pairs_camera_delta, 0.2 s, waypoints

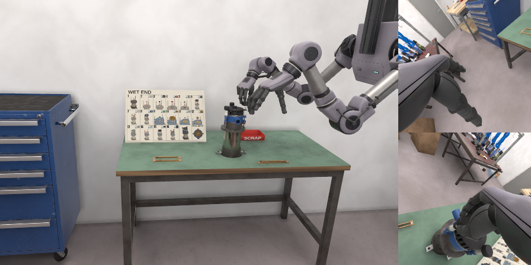R 255 -161 1690, -4 95 30, -66 20 -73, 18, tips 15 32 124, 22 65 125, 5 65 125, -12 43 55, -28 40 51. L 235 -77 1073, -4 95 30, 100 2 7, 96, tips 15 12 123, 26 -105 124, 5 -106 125, -16 -106 122, -40 -102 103. Base. Camera 653, 4 -95 -30

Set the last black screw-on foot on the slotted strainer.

R: position x=+0 y=+10 z=+3 rotation rx=+0.0 ry=+0.0 rz=+0.0 grip=-15 thumb thumb_x=+2 thumb_y=+19 thumb_z=-6 index index_x=-1 index_y=-9 index_z=-3 middle middle_x=+0 middle_y=-10 middle_z=-4 ring ring_x=+0 ring_y=-1 ring_z=+0 little little_x=+0 little_y=-1 little_z=+0 | L: position x=+0 y=+0 z=+0 thumb thumb_x=+0 thumb_y=+0 thumb_z=+0 index index_x=+0 index_y=+0 index_z=+0 | base forward=+0 left=+0 turn_left=+0.0
